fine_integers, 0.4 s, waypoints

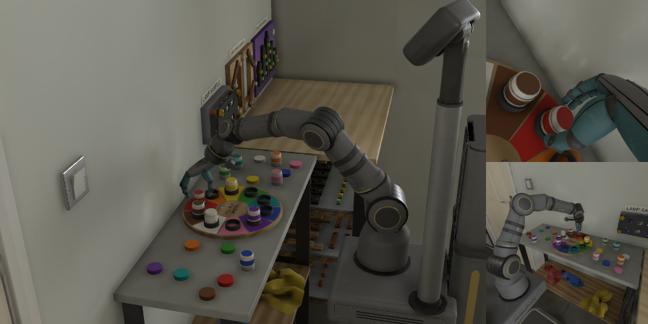R 596 -82 52, 1 -1 -100, 96 28 1, 48, tips 12 9 104, 17 70 105, 3 70 105. Base. Camera -4 1459 952, 26 -86 -44, -96 -27 -4
59560,-8193,5207,18736,25111,-1,4804,1220,907,10441,1744,6960,10532,342,6981,10527,0,0,0

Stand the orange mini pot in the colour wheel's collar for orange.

53123,-21778,8156,21313,23020,-18,4979,1220,807,10441,1739,6982,10532,346,7030,10528,13,-14,4
